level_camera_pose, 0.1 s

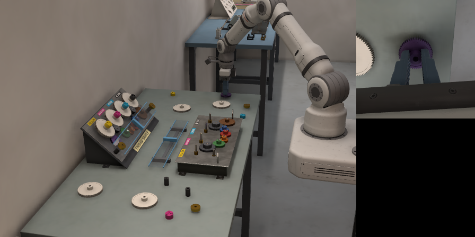R 201 793 2080, 0 100 0, 24 0 97, 16. Base. Camera 823, -1 41 91, 100 3 0
R550698770500600500524500597016 B500500500

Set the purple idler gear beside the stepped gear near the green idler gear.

R550689767500600500524500597000
